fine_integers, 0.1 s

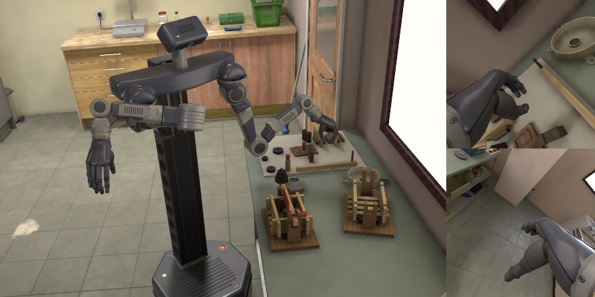R 322 -440 1151, 0 0 -100, 85 -53 0, 96, tips 15 -12 123, 21 106 124, 4 106 125, -13 107 122, -28 104 102. L 219 651 900, -4 5 -100, -54 -84 -2, 20, tips 15 -29 125, 24 -64 126, 6 -64 125, -10 -40 66, -22 -39 59. Base. Camera 1590 -725 1908, -76 44 -48, 53 85 -7
32185,-43957,115066,27458,15222,43,9600,1496,-1205,12306,2110,10565,12424,396,10633,12532,-1254,10669,12163,-2813,10436,10222,21923,65108,89986,-29784,8817,833,2040,1481,-2897,12456,2392,-6425,12568,589,-6449,12517,-968,-4042,6572,-2171,-3892,5937,0,0,0

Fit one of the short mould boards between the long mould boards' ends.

32186,-43958,115070,27458,15220,54,9600,1492,-1200,12307,2112,10562,12425,393,10631,12533,-1256,10666,12164,-2815,10434,10224,17457,67901,89644,-29992,8335,1140,2062,1485,-2842,12453,2395,-6429,12567,586,-6455,12515,-971,-4045,6570,-2156,-3891,5941,3,-4,1
